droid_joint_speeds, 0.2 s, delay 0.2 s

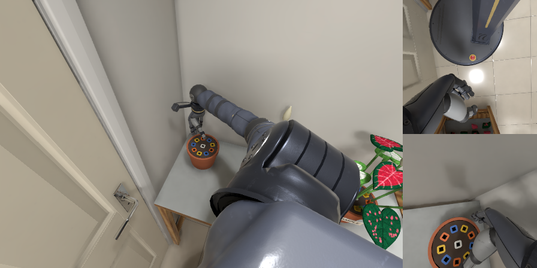R joints 17 47 -5 62 45 -80 13, 439 -549 953, -47 26 -85, 74 -42 -53, 96, tips 13 -31 114, 21 106 124, 4 106 125, -13 107 122, -28 104 102. L joints -6 10 -96 14 34 -14 19, -96 308 594, -61 52 -60, -40 44 80, 21, tips 15 -29 124, 21 -64 125, 4 -65 125, -12 -65 122, -28 -67 109. Torso joints 927. Base. Head -56 49. Camera 93 -65 1636, 37 -55 -75, -83 -56 0

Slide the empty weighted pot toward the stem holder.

[0.05, -0.13, -0.06, -0.31, -0.05, 0.24, -0.14, 0.00, 0.000, 0.000, 0.000, 0.000, 0.000, 0.000, 0.000, 0.000, 0.000, 0.000, 0.000, 0.000, 0.000, 0.000, 0.000, 0.00, 0.00, 0.00, 0.00, 0.00, 0.00, 0.00, 0.78, 0.000, 0.000, 0.000, 0.000, 0.000, 0.000, 0.000, 0.000, 0.000, 0.000, 0.000, 0.000, 0.000, 0.000, 0.000, 0.000, 0.000, 0.000, 0.00, 0.00, 0.00]
